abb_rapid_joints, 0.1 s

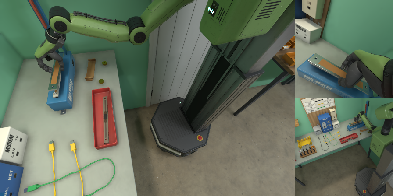R joints 46 4 67 -77 10, 712 -192 945, 0 6 -100, 98 -18 -1, 30, tips 15 23 124, 24 68 126, 7 69 125, -10 38 59. Torso joints 728. Base. Camera 506 366 1419, -22 -50 -84, -94 35 4
MoveAbsJ [45.8,3.6,67.3,-76.6,9.9], vmax, fine, tool0;
g_MoveTo 30.1;
Set_thumb [15.2,23.0,124.1];
Set_index [23.7,67.5,125.6];
Set_middle [6.5,68.5,125.4];
Set_ring [-9.9,37.7,58.7];
Set_torso [728.4];
Set_base [0.0,0.0,0.0];

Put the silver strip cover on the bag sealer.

MoveAbsJ [47.1,3.2,63.7,-73.8,9.5], vmax, fine, tool0;
g_MoveTo 15.1;
Set_thumb [15.9,30.6,123.3];
Set_index [23.1,62.5,124.5];
Set_middle [6.3,65.9,124.3];
Set_ring [-9.9,37.6,58.7];
